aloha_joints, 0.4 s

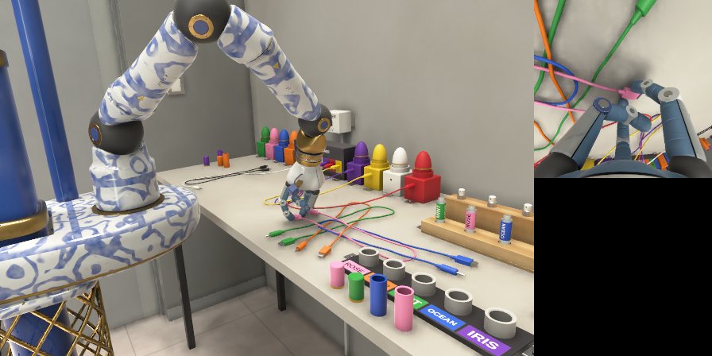R joints 66 49 48 110 -31 46 -99, 434 -146 15, -3 26 -96, -10 96 26, 31, tips 0 28 103, 18 11 147, -18 11 147. Torso joints 555. Base. Camera -71 -895 360, 47 84 -26, 86 -50 -7
[1.151, 0.854, 0.841, 1.928, -0.535, 0.805, -1.722, 0.22, 0.000, 0.028, 0.103, 0.018, 0.011, 0.147, -0.018, 0.011, 0.147, 0.555, 0.000, 0.000, 0.000]

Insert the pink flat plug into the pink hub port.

[1.145, 0.860, 0.833, 1.929, -0.541, 0.794, -1.718, 0.22, 0.000, 0.029, 0.103, 0.018, 0.009, 0.146, -0.019, 0.010, 0.147, 0.555, 0.000, 0.000, 0.000]
